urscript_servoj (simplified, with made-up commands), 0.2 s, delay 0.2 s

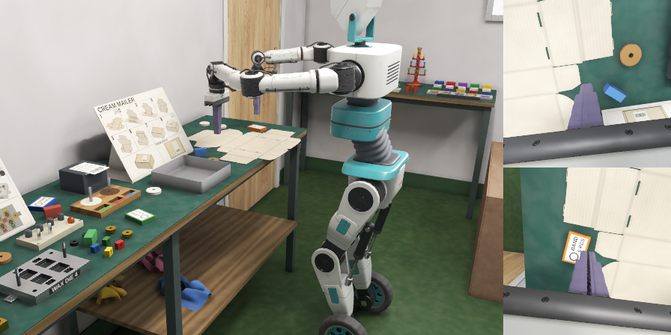R joints 91 19 -97 53 -85 85 -150, 609 -178 99, 0 0 -100, -6 100 0, 3. L joints 83 26 -81 63 82 -92 39, 590 202 98, 0 0 -100, -5 100 0, 0. Torso joints 373. Base. Camera -543 1942 696, 46 -82 -34, -87 -49 1
right: servoj([1.5938, 0.3369, -1.7012, 0.9234, -1.4782, 1.4914, -2.6175])
right: rq_move(250)
left: servoj([1.4573, 0.4583, -1.4220, 1.0940, 1.4317, -1.6132, 0.6795])
left: rq_move(255)
set_torso([0.373])
set_base([0.000, 0.000, 0.0000])

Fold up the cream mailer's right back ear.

right: servoj([1.5841, 0.3290, -1.7033, 0.9177, -1.4818, 1.4820, -2.6149])
right: rq_move(254)
left: servoj([1.4295, 0.4741, -1.4108, 1.1852, 1.4352, -1.5989, 0.7529])
set_base([0.000, 0.000, 0.0003])
